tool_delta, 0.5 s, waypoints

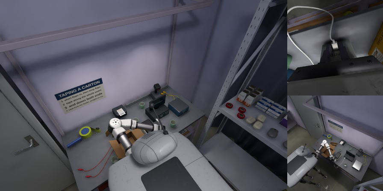R 91 1205 734, -16 96 25, -85 0 -53, 27. Base. Camera 1253, -1 68 74, 100 1 0

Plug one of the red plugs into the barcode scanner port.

R468523405500500501500 B499500500
